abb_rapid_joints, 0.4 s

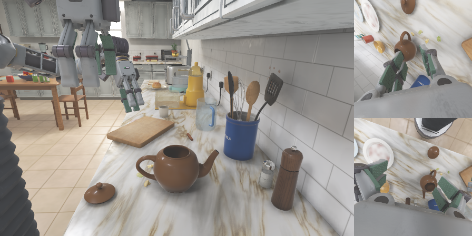R joints 113 41 -96 95 -72 98 -125, 564 -157 358, 0 0 -100, 0 100 0, 112. L joints 45 55 -38 115 -99 74 -105, 579 171 220, 31 -52 -80, -39 69 -61, 42. Torso joints 453. Camera 686 -529 421, 6 94 -34, 100 -6 1
T_ROB_R: MoveAbsJ [113.3,40.8,-95.5,95.0,-71.7,98.1,-125.3], vmax, fine, tool0;
T_ROB_R: g_MoveTo 111.9;
T_ROB_L: MoveAbsJ [44.6,55.3,-37.9,114.5,-99.0,73.8,-105.4], vmax, fine, tool0;
T_ROB_L: g_MoveTo 42.3;
Set_torso [453.4];

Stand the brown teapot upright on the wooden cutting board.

T_ROB_R: MoveAbsJ [113.3,40.8,-95.5,95.1,-71.7,98.1,-125.3], vmax, fine, tool0;
T_ROB_L: MoveAbsJ [52.0,40.4,-45.0,101.6,-107.4,73.3,-103.8], vmax, fine, tool0;
